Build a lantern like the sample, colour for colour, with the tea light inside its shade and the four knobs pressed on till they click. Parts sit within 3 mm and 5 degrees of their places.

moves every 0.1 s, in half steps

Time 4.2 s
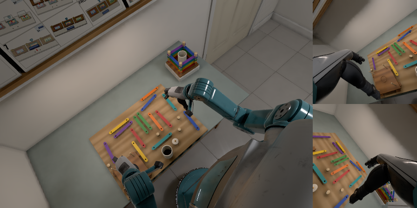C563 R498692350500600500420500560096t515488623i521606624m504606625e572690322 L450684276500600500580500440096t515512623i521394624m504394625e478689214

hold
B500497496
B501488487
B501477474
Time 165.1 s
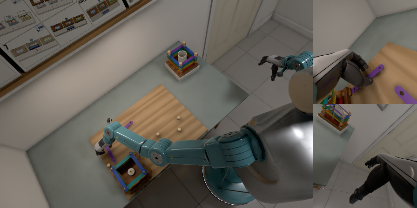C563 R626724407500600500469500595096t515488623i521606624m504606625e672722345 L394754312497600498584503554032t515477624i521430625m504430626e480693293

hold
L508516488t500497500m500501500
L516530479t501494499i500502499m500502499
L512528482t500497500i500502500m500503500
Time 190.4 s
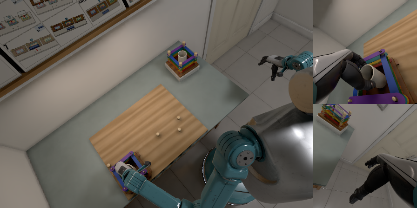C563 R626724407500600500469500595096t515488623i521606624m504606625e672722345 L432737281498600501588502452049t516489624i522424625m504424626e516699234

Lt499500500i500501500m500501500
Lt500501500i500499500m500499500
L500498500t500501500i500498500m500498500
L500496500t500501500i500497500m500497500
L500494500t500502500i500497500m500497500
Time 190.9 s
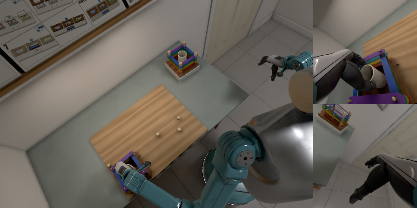C563 R626724407500600500469500595096t515488623i521606624m504606625e672722345 L432737281498600501588502452054t516491624i521422625m504422626e516699234

L500484500t500507500i500491500m500490500
L503470502t500505500
L510452514500496500500t500501500
L521444530502492501500
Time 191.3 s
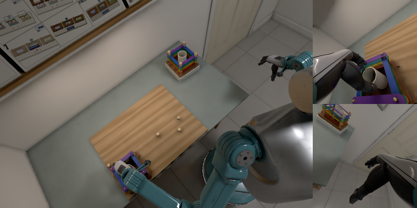C563 R626724407500600500469500595096t515488623i521606624m504606625e672722345 L433731282498600501588502453068t515496624i521413625m504413626e515698233

L539460554502488501500
L552484574500484500500
L557508582500482500500
L557524582500482500500
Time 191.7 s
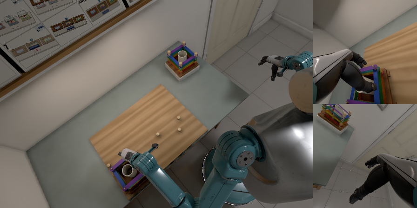C563 R626724407500600500469500595096t515488623i521606624m504606625e672722345 L443726296497600501593503463067t516495624i521413625m504412626e515701236

L558534580500484500500
L556538579500484500500
L555544576500484500500
L554548575500484500500
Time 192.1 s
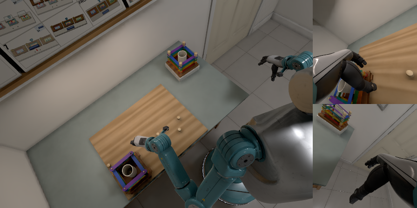C563 R626724407500600500469500595096t515488623i521606624m504606625e672722345 L455735313496600501597504475067t516495624i521413625m504412626e516710246

L552552571501484498500
L549554568501486498500
L543550559500488500500e517528547
L533544548500490500500
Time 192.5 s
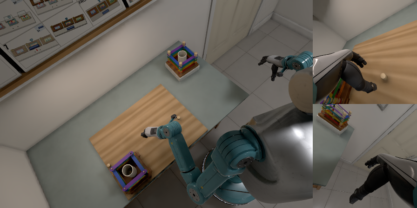C563 R626724407500600500469500595096t515488623i521606624m504606625e672722345 L466746328497600500599503486067t516495624i521413625m504412626e519718258

L523534531502494501500
L512524518
L505512508500500500500
hold
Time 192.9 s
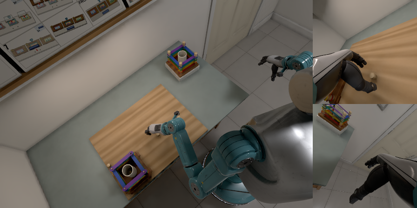C563 R626724407500600500469500595096t515488623i521606624m504606625e672722345 L469751332496600501599504489067t516495624i521413625m504412626e522720262

hold
hold
hold
L501512498t500493500i500506500m500506500
L502524497t500488500i500511500m500511500
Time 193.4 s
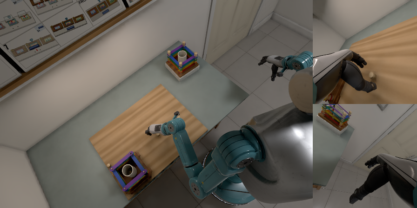C563 R626724407500600500469500595096t515488623i521606624m504606625e672722345 L469753332496600500599504489060t516491624i521416625m504415626e522720262

L503530499t499487500i500512500m500512500
L500528500t499489500i500512500m500513500
L500522500t500490500i500512500m500513500
L500512500t500491500i500512500m500513500
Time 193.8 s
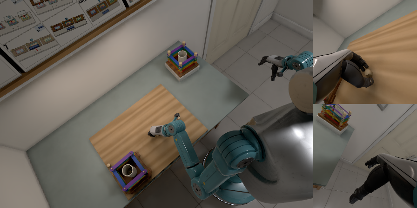C563 R626724407500600500469500595096t515488623i521606624m504606625e672722345 L469758332496600500599504489030t515477624i521432626m504432626e524720262

L500506500t500490500i500506500m500506499
Lt500491500i500506500m500506499
Lt500498499i500504499m500503499
Lt500499499i499505499m500504500
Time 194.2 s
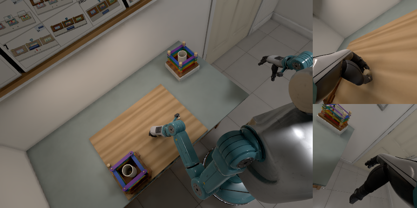C563 R626724407500600500469500595096t515488623i521606624m504606625e672722345 L469759332496600500599504489017t515470624i522439625m504439625e524720262

Lt500498499i499505499m500504500
Lt501496499i500503500
L500498500
L497488498
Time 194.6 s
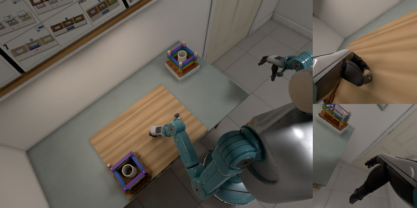C563 R626724407500600500469500595096t515488623i521606624m504606625e672722345 L469758332496600500599504489015t515470624i521440626m504441626e524720262

L489474491
L474458478500498500500
L459446464
L447440454e460476470
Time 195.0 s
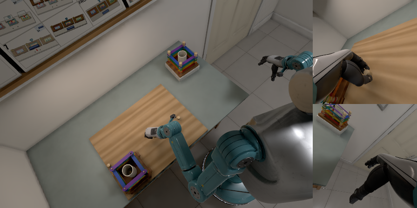C563 R626724407500600500469500595096t515488623i521606624m504606625e672722345 L463749326496600501599504490015t515470624i522440626m504441626e521718259

L439436447
L434434443
L433436442
L434440441
